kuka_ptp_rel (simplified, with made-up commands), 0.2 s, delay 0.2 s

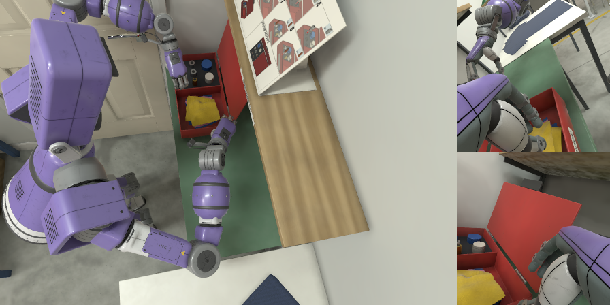R joints 80 44 -62 118 45 -44 48, 518 1 171, 13 47 -87, 83 43 35, 41, tips 15 19 124, 21 75 125, 4 75 125, -13 76 122. L joints 139 68 -124 101 -42 60 99, 445 238 170, 3 -9 -100, 6 99 -8, 13, tips 15 -33 125, 21 -60 126, 4 -61 125, -13 -61 121. Torso joints 422. Base. Camera 259 -389 1113, 24 28 -93, 89 -43 11

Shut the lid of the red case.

R: PTP_REL {A1 -3.14, A2 -1.24, A3 2.15, A4 1.73, A5 -6.37, A6 -3.16, A7 8.09}
R: GRIP(41.5)
L: PTP_REL {A1 0.86, A2 1.60, A3 -0.12, A4 1.28, A5 -0.59, A6 -0.07, A7 1.55}
L: GRIP(13.0)
